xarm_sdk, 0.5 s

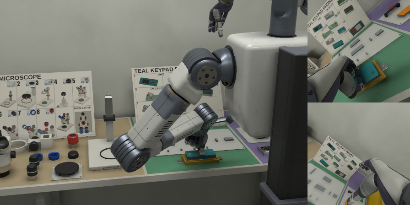R 543 29 1251, 0 0 -100, 100 0 0, 96, tips 15 -12 123, 21 106 124, 4 106 125, -13 107 122, -28 104 102. L 368 135 812, 0 0 -100, -100 0 0, 1, tips 17 -33 107, 19 -55 108, 7 -43 74, -10 -40 66, -21 -39 59. Base. Camera -1024 553 1530, 93 -16 -33, -17 -99 -1
right.set_servo_cartesian([542.9, 29.4, 1251.0, -180.0, 0.0, 90.0])
right.set_gripper_position(850)
right.move_thumb(14.9, -12.0, 123.1)
right.move_index(21.1, 105.6, 124.2)
right.move_middle(3.9, 106.3, 125.3)
right.move_ring(-12.5, 106.7, 121.6)
right.move_little(-28.1, 104.4, 102.2)
left.set_servo_cartesian([367.7, 134.8, 812.0, 180.0, 0.1, -90.2])
left.set_gripper_position(8)
left.move_thumb(17.2, -32.9, 106.7)
left.move_index(18.7, -54.5, 108.0)
left.move_middle(6.6, -43.1, 74.1)
left.move_ring(-9.5, -40.1, 65.7)
left.move_little(-21.3, -38.6, 59.5)
base.move(0.0, 0.0, 0.0)

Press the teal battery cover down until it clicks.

left.set_servo_cartesian([366.1, 135.6, 798.6, 180.0, 0.0, -85.1])
left.set_gripper_position(0)
left.move_thumb(17.3, -40.9, 106.8)
left.move_index(18.5, -51.5, 107.9)
left.move_middle(6.6, -43.6, 73.6)
left.move_ring(-9.6, -40.0, 65.3)
left.move_little(-20.9, -38.8, 58.9)
base.move(0.0, -0.2, 0.0)
